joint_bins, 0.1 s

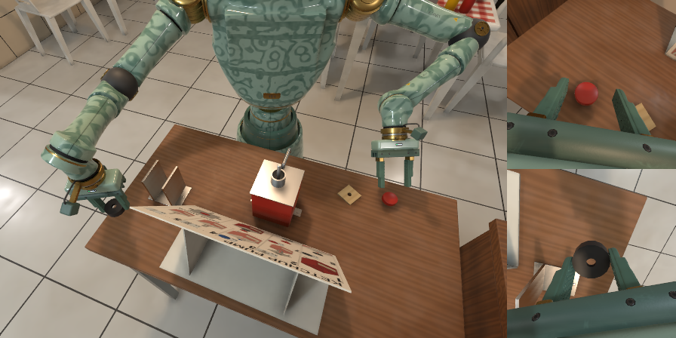R joints 66 38 -33 65 97 -129 -136, 604 -405 107, 4 0 -100, 17 -99 1, 47. L joints 50 76 -72 128 25 -65 -79, 494 343 75, 76 6 -64, 7 -100 0, 62. Torso joints 264. Camera 923 -18 732, -58 -4 -81, -4 100 -2

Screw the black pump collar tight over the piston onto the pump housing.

131 131 124 140 145 116 134 95 128 128 128 128 128 128 128 144 128
